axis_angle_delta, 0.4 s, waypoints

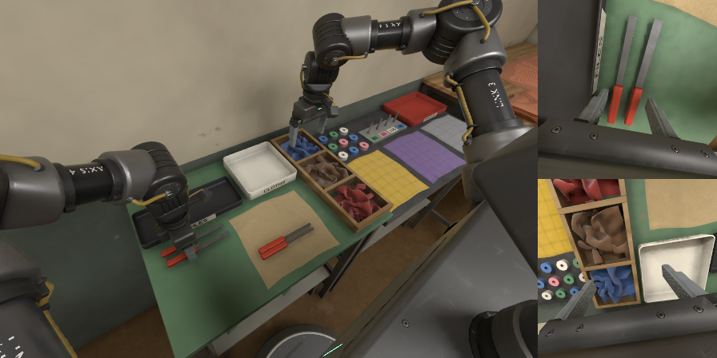R 553 -299 160, 0 0 -100, 0 100 0, 110. L 504 146 31, 0 0 -100, -100 6 0, 62. Base. Camera 155 175 615, 52 -43 -74, -60 -80 5

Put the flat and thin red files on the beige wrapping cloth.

right position: 0.0 0.0 0.0
left position: 0.1 0.0 -1.7
